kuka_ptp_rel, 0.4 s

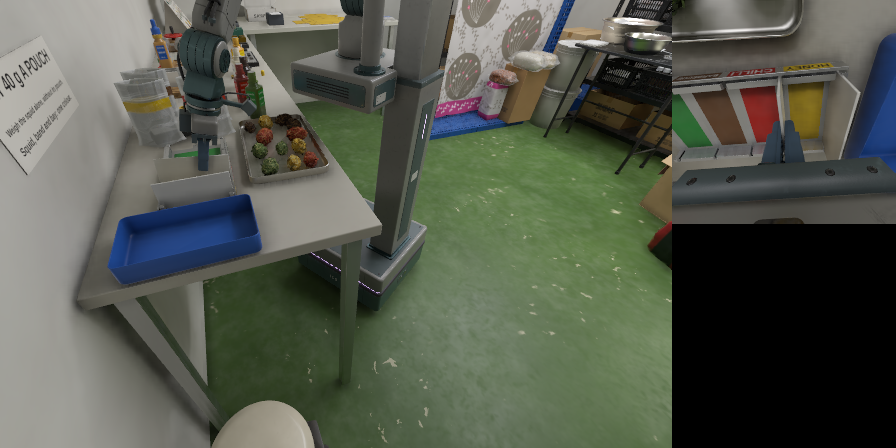R joints -91 56 8 83 -31 32 62, 31 643 884, 15 23 -96, -85 53 0, 2. Torso joints 602. Base. Camera -574 931 1236, 46 -59 -66, -78 -62 0

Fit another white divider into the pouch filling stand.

PTP_REL {A1 3.92, A2 3.11, A3 4.51, A4 -5.37, A5 3.07, A6 5.80, A7 -5.78}
GRIP(0.1)
